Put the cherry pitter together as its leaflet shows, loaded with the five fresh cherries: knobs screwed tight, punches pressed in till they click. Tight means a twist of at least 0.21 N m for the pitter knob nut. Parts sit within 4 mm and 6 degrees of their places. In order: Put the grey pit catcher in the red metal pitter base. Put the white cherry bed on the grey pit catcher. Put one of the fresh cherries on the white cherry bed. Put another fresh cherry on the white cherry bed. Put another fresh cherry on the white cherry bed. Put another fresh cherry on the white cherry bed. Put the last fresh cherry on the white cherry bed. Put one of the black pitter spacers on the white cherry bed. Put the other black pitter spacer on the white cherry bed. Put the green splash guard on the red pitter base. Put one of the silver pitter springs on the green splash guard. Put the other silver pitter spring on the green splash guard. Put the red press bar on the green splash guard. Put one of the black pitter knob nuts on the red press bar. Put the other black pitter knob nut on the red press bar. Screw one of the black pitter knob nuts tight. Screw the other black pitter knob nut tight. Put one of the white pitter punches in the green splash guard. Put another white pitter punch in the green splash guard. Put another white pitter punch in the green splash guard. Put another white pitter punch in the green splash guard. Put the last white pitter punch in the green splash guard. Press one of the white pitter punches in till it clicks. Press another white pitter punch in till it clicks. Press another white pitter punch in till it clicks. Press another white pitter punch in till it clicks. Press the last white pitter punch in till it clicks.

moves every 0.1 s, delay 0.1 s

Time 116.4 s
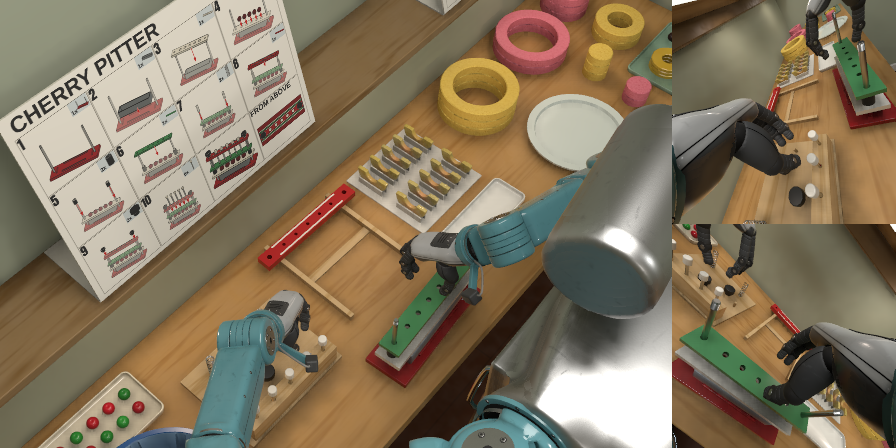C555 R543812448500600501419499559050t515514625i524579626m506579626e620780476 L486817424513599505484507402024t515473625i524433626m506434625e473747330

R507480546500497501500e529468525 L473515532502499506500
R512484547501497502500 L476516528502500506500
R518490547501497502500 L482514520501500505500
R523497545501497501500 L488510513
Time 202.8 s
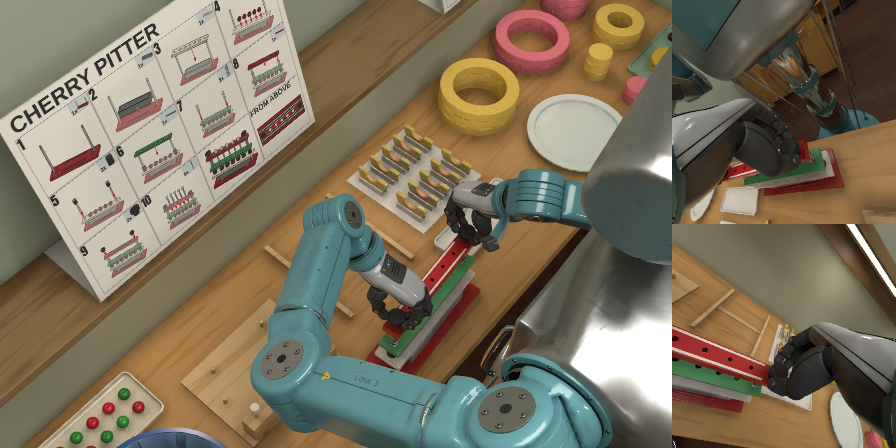C555 R559801462499600499446500584021t515528624i525564625m506564625e644770440 L528801421501600500405501532022t516473624i524436625m506437625e494738366

R500500500500501499500 Lt499484496
Rt499518495i498492498
hold
Rt500511497i499495499m500494498 Lt500491498i499505499m500506498
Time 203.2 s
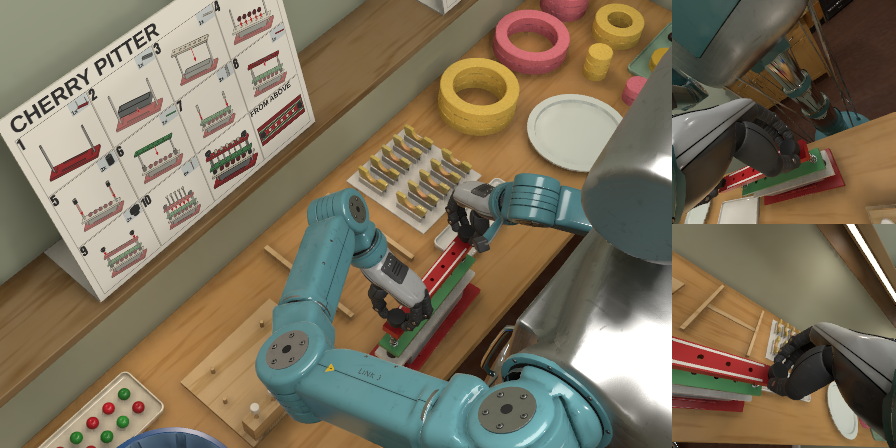C555 R559801462500600500451500587021t515528624i525564625m506564625e642771438 L528801421500600500408500538022t515473624i524436625m506437625e495738367

Rt500502500i500499500m500499500 Lt501498500i500501500m500501500
R501500500500497500500t500499500i500501500m500501500 L499500500500498500500t501501500i500499500m500499500
R500500500500495500500t500499500i500501500m500501500 L500500500500496500500t500502500i500499500m500499500
R500500500500490500500t500498500i500502500m500502500 L500500500500490500500i500498499m500499499
